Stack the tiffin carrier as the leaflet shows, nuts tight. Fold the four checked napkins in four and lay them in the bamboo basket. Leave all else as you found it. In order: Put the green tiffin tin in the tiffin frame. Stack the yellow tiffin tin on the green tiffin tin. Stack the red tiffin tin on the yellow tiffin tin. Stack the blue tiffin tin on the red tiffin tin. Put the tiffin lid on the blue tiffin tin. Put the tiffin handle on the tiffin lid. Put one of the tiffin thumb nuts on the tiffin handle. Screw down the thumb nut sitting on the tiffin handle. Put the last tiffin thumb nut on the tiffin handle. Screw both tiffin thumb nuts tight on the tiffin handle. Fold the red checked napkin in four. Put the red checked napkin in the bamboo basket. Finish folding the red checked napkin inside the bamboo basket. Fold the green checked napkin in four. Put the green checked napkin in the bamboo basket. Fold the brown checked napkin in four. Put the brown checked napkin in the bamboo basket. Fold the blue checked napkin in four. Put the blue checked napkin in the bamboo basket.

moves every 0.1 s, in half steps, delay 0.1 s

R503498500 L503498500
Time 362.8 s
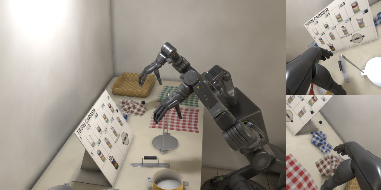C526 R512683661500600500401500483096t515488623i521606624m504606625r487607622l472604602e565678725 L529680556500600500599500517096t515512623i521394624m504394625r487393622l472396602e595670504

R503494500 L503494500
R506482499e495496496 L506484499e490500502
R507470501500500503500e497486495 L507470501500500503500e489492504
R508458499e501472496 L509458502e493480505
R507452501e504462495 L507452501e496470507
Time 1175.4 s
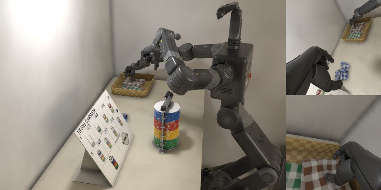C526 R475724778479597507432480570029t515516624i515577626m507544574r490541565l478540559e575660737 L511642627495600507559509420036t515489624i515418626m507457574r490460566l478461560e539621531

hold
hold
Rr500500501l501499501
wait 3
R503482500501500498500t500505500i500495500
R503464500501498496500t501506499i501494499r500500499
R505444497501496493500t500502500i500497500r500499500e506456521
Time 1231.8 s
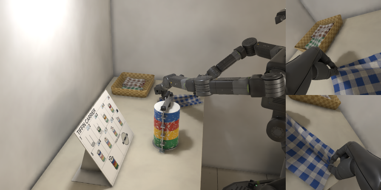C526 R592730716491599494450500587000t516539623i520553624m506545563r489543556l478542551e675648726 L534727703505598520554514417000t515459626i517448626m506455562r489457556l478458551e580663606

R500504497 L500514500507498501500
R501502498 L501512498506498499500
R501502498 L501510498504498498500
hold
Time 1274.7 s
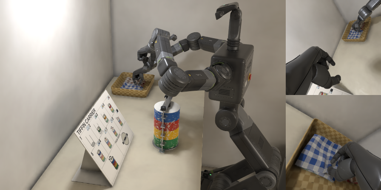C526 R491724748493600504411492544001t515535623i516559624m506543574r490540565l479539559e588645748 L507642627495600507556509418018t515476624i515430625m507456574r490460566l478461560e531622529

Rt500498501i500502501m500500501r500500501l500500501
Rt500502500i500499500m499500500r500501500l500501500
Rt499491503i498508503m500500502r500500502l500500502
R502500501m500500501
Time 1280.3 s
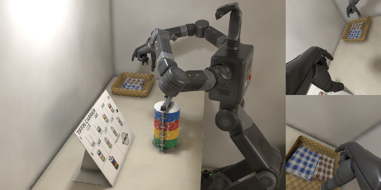C526 R496679755493600503410492543070t515489623i515605624m506543574r490540566l479539560e599623753 L507642627495600507556509418058t515503625i515403626m506456574r490460566l478461560e531622529

R503462490 Li500491498
R501480496 Lt500505499
R503490500
hold
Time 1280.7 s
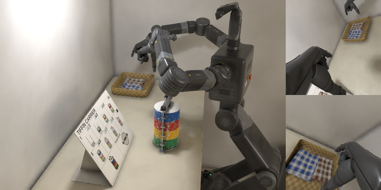C526 R496674754493600503410493543071t515488623i515605624m506543574r490540566l479539560e599621752 L507642627495600507556509418071t515512623i515397624m506456574r490460566l478461560e531622529

hold
R503498500
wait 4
B497500500
B490500501
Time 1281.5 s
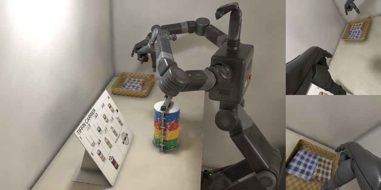C526 R496674754493600503410493543071t515488623i515605623m506543574r490540566l479539560e600621752 L507642627495600507556509418071t515512623i515397625m506456574r490460566l478461560e531622529

B478499501
B466498502
B456498502
B447498503
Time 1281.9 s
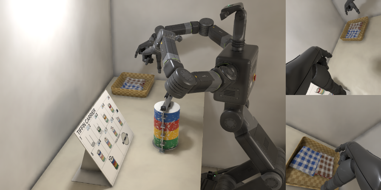C526 R507674748493600503410493542071t515488623i515605623m506543574r490540566l479539560e612621747 L518642621495600507557509418071t515512623i515397625m506456574r490460566l478461560e544622523

B441497503
B436497504
B434497504
B433497504
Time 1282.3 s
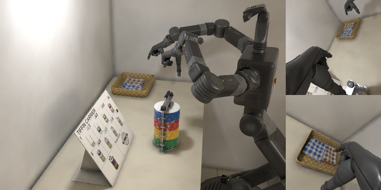C526 R530674736493600503409493541071t515488623i515605624m506543574r490540566l479539560e634621736 L543642609495600507557509419071t515512623i515397625m506456574r490460566l478461560e568622511

B437497504
B440497503
B448498503
B455498502
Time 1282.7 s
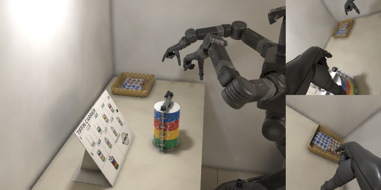C526 R553674724493600503409492540071t515488623i515605624m506543574r490540566l479539560e656621725 L567642597494600507558509419071t515512623i515397625m506456574r490460566l478461560e593622501

B465499502
B475499501
B488499501
hold
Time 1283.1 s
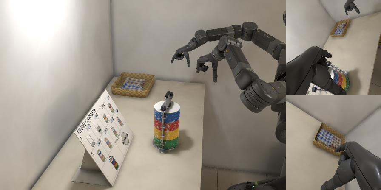C526 R563673719493600503409492540071t515488623i515605624m506543574r490540566l479539560e665621721 L578642592494600507559510420071t515512623i515397625m506456574r490460566l478461560e603622496

hold
hold
hold
hold
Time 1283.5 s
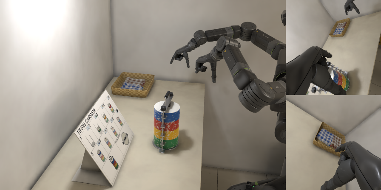C526 R561675720493600503409493540071t515488623i515605623m506543574r490540566l479539560e665621721 L576642593495600507559509419071t515512623i515397625m506456574r490460566l478461560e603622496

hold
hold
hold
hold
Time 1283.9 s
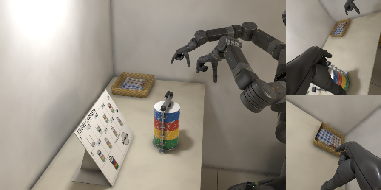C526 R562674720493600503409493540071t515488623i515605623m506543574r490540566l479539560e665621721 L576642593495600507559509420071t515512623i515397625m506456574r490460566l478461560e603622496

hold
hold
hold
hold
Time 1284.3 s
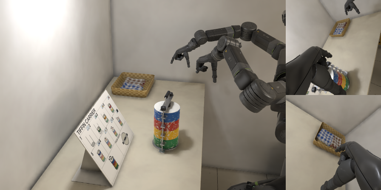C526 R562674720493600503409493540071t515488623i515605623m506543574r490540566l479539560e665621721 L576642593495600507559509419071t515512623i515397625m506456574r490460566l478461560e603622496

hold
hold
hold
hold
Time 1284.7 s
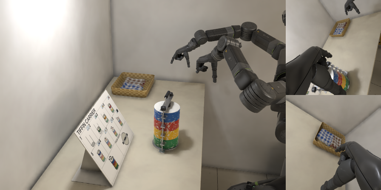C526 R561674720493600503409493540071t515488623i515605623m506543574r490540566l479539560e665621721 L576642593495600507559509420071t515512623i515397625m506456574r490460566l478461560e603622496

hold
hold
hold
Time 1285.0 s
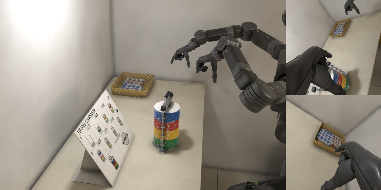C526 R562674720493600503409493540071t515488623i515605624m506543574r490540566l479539560e665621721 L576642593495600507559509419071t515512623i515397625m506456574r490460566l478461560e603622496

hold
hold
hold
hold
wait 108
done
